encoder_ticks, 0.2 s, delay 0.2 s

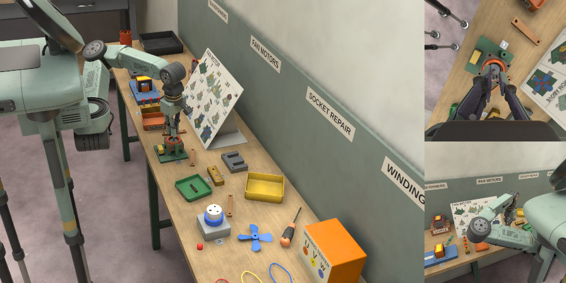R joints -82 109 65 135 63 97 1, 524 64 109, 2 10 -99, 85 52 7, 14. Torso joints 619. Base. Camera 186 -1276 1037, 28 76 -58, 95 -32 3
1116,3283,2787,3587,2770,3156,2056,14,619,0,0,2048

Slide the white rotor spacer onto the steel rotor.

1116,3268,2823,3609,2804,3135,2047,0,619,0,0,2048
